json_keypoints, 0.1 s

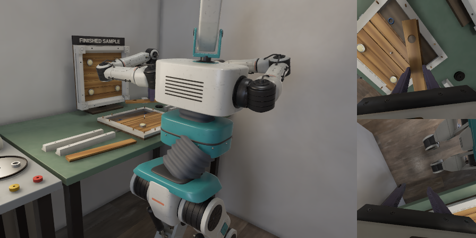R 364 101 93, 0 0 -100, -87 49 0, 74. L 308 506 120, 1 0 -100, 53 85 1, 41. Base. Camera -796 -533 476, 76 57 -30, 61 -79 6
{"right": {"points": [363.7, 100.6, 213.4, 404.7, 77.7, 93.4, 323.1, 123.8, 93.4]}, "left": {"points": [306.0, 505.9, 240.0, 323.6, 531.7, 120.2, 291.5, 480.2, 119.8]}, "base": [0.0, 0.0, 0.000]}

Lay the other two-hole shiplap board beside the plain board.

{"right": {"points": [363.5, 100.7, 213.4, 404.7, 77.7, 93.6, 323.1, 123.8, 93.3]}, "left": {"points": [275.7, 516.5, 239.4, 286.0, 540.2, 119.4, 265.8, 492.4, 119.4]}}
